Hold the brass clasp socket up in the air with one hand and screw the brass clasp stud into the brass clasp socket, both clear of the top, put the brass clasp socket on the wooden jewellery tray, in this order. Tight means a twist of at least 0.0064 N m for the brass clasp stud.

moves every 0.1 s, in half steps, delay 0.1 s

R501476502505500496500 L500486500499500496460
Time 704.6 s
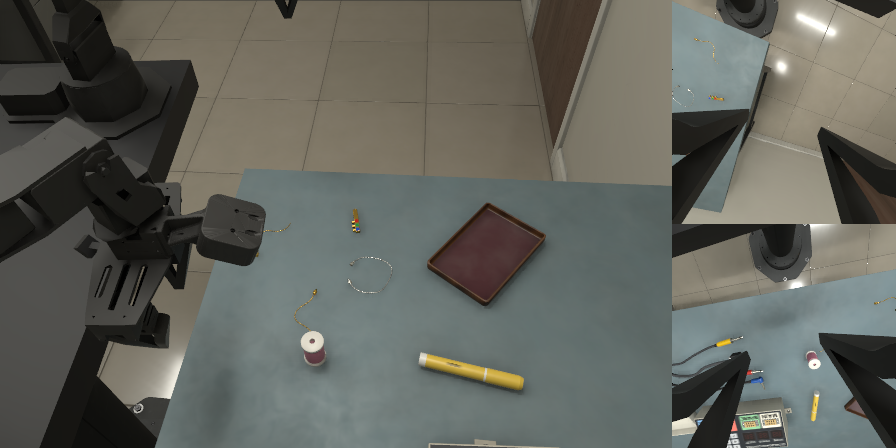C550 R456617322499600499506501600066 L483597433499600500507500600066

L502494482499494496460
L505504454498484494460
L508518416500470494483
L510536386500460494500
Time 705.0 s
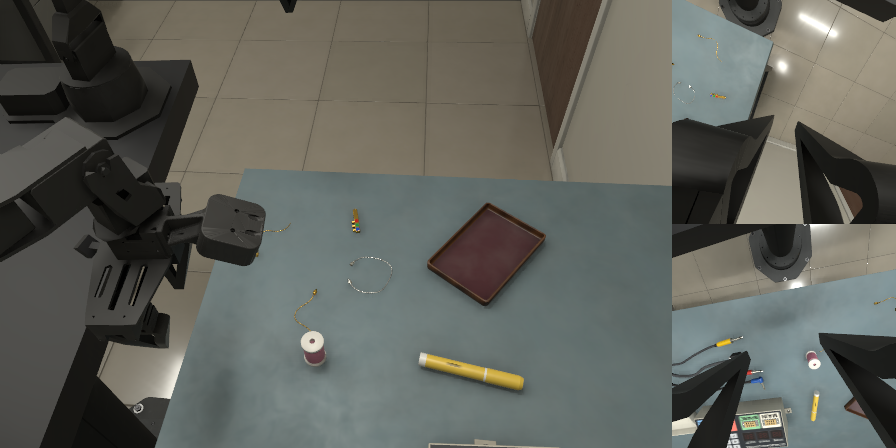C550 R456617322499600499506501600066 L483598430500600500501500600013

L514546366499452496500
L515552357499450496500
L517556352499448496500
L519560345499446496500
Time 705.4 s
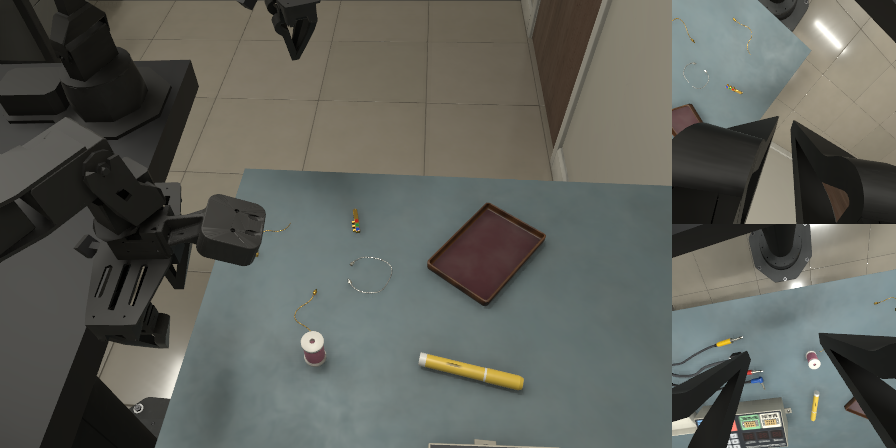C550 R456617322499600499506501600066 L485606411500600501473499596013

L518560343498446494500
L515560344498446494500
L512560347498446494500
L508562351499446496500
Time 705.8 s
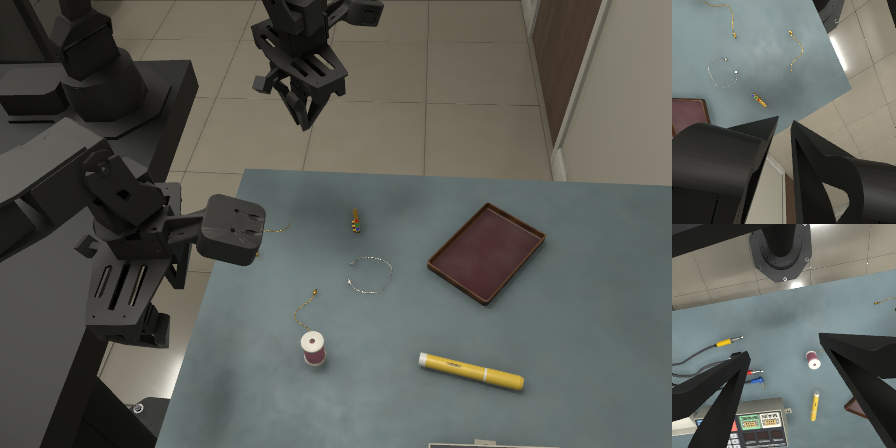C550 R456617322499600499506501600066 L487617387501600501444499583013

L507570358499446496500
L504580369499446496500
L504592392499448496500
L507602423499452496500
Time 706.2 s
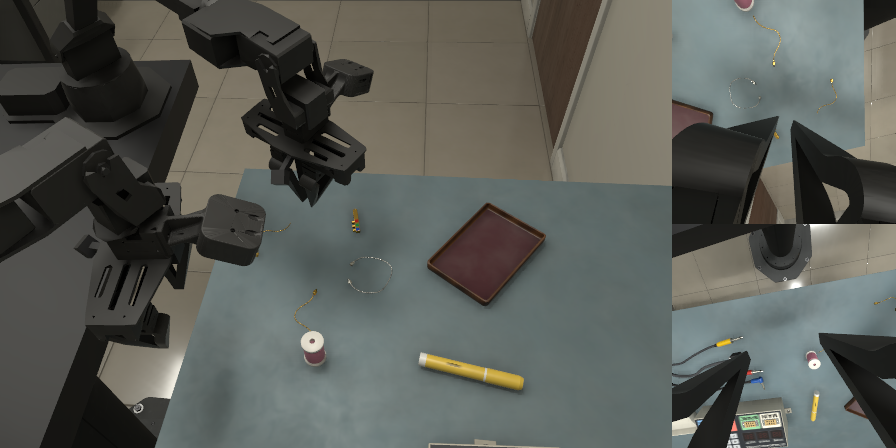C550 R456617322499600499506501600066 L488632364501600502419499558013

L508600451497460497500
L506586470497466497500
L506558481497476497500
L500532489
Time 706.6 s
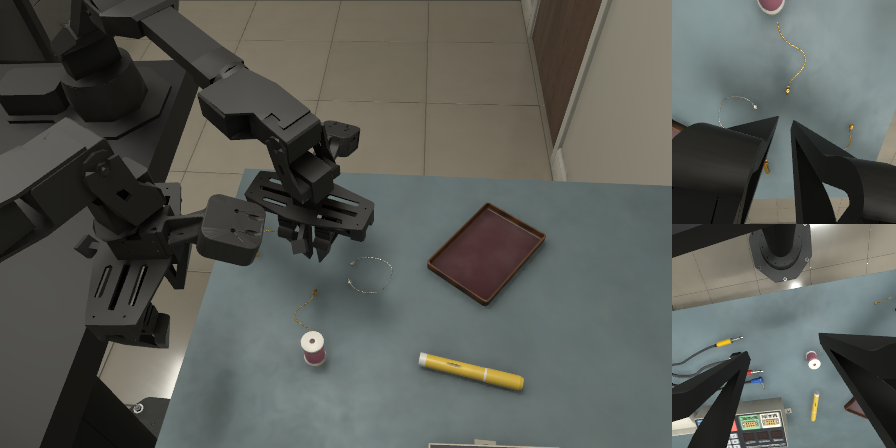C550 R456617322499600499506501600066 L489646359501600502409500542013

L500512494
hold
hold
L501498496
L499506492
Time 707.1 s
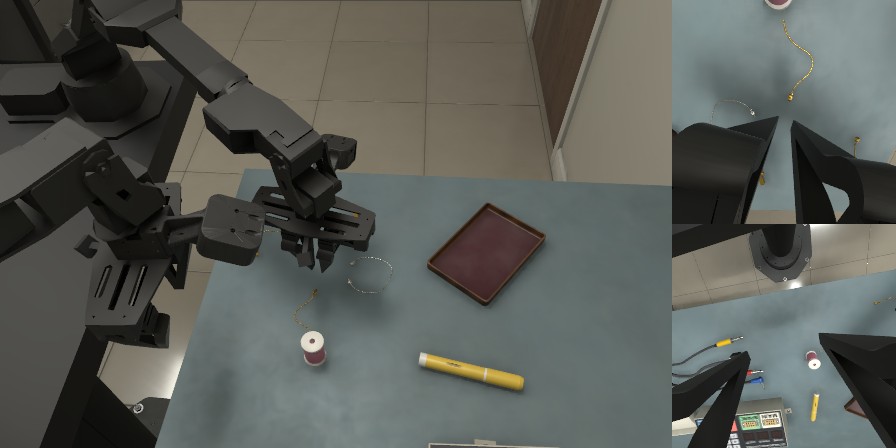C550 R456617322499600499506501600066 L489650358501600502408500538013

L499514490497502499500
L496520489
L496524489
L497528491497504499500
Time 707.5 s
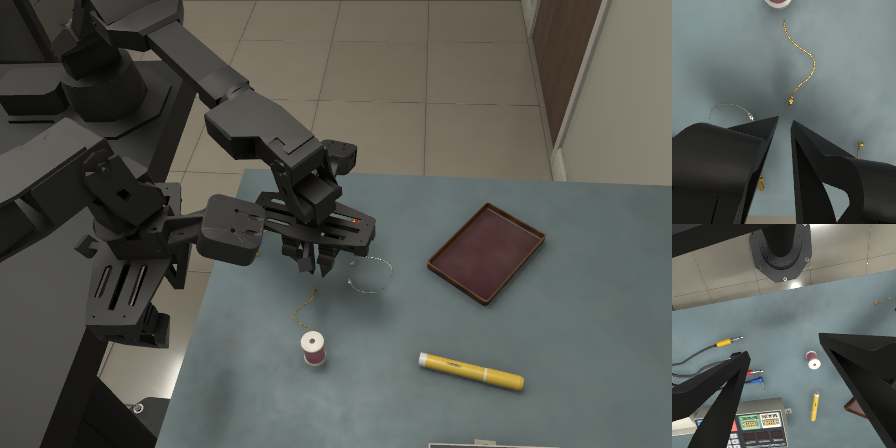C550 R456617322499600499506501600066 L489652358501600502408500539013

L499526492
L499522492
L499514492
hold
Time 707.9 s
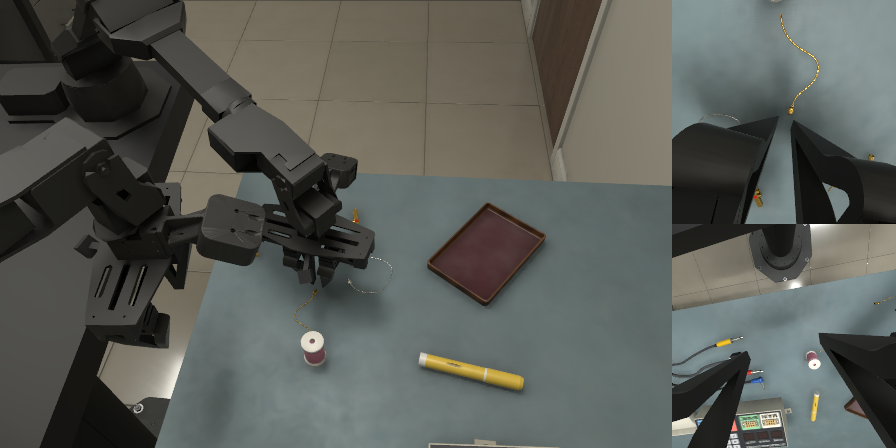C550 R456617322499600499506501600066 L488657357501600502408500540013

hold
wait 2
L501492497
L499490498500500500500
L500496500
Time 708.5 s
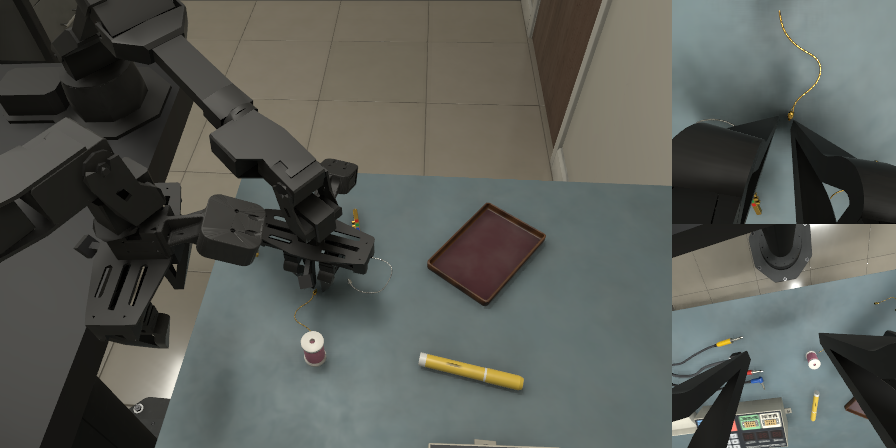C550 R456617322499600499506501600066 L488659357501600502408500540013

L498502501503500501500
L499502498
hold
L501498497500500500500
